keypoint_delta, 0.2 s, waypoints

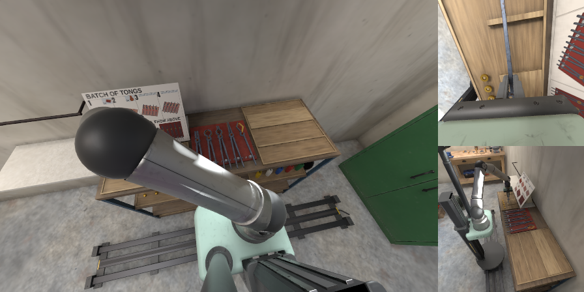R -341 616 321, 0 100 0, -13 0 99, 9. Base. Camera 685, 0 85 53, 100 0 0

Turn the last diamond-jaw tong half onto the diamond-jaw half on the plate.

R527484503501500509500500491
